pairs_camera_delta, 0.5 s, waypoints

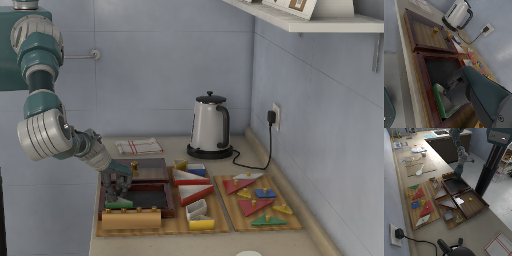R -224 202 1812, 4 95 30, 65 -25 72, 0, tips 15 42 123, 23 53 125, 6 54 124, -10 43 56, -22 42 51. Base. Camera 744, 2 -96 -27

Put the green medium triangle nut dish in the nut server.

position x=-1 y=+9 z=+0 rotation rx=-0.5 ry=+0.4 rz=+0.3 thumb thumb_x=+7 thumb_y=+39 thumb_z=-25 index index_x=-5 index_y=-22 index_z=-12 middle middle_x=-1 middle_y=-19 middle_z=-12 ring ring_x=+0 ring_y=+0 ring_z=+0 little little_x=+0 little_y=+0 little_z=+0 | base forward=+0 left=+0 turn_left=+0.0
